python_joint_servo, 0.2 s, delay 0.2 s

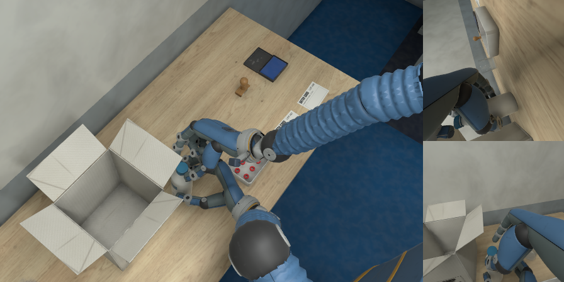R joints 142 -6 18 111 21 23 28, 763 -15 215, 27 53 -80, 91 -42 3, 30, tips 27 36 198, 27 115 200, 11 70 119, -18 64 106. L joints 113 -15 29 104 -159 -74 77, 759 -11 78, 82 48 -31, -50 87 0, 60, tips 26 -31 198, 36 -117 200, 7 -117 200, -22 -115 194. Torso joints 335. Camera 416 380 1329, 26 -40 -88, -80 -61 4
right.servo_j([2.476, -0.109, 0.311, 1.934, 0.369, 0.394, 0.494])
right.gripper.move(0.030)
right.move_thumb(0.027, 0.036, 0.198)
right.move_index(0.027, 0.115, 0.200)
right.move_middle(0.011, 0.070, 0.119)
right.move_ring(-0.018, 0.064, 0.106)
left.servo_j([1.972, -0.253, 0.508, 1.821, -2.775, -1.286, 1.346])
left.gripper.move(0.060)
left.move_thumb(0.026, -0.031, 0.198)
left.move_index(0.036, -0.117, 0.200)
left.move_middle(0.007, -0.117, 0.200)
left.move_ring(-0.022, -0.115, 0.194)
torso.move(0.335)

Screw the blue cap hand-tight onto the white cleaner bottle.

right.servo_j([2.518, -0.130, 0.252, 1.813, 0.252, 0.081, 0.346])
right.move_index(0.027, 0.114, 0.200)
right.move_middle(0.010, 0.069, 0.119)
left.servo_j([1.969, -0.255, 0.506, 1.819, -2.778, -1.290, 1.348])
left.gripper.move(0.045)
left.move_thumb(0.030, -0.058, 0.193)
left.move_index(0.036, -0.102, 0.197)
left.move_middle(0.007, -0.108, 0.198)
left.move_ring(-0.022, -0.112, 0.193)
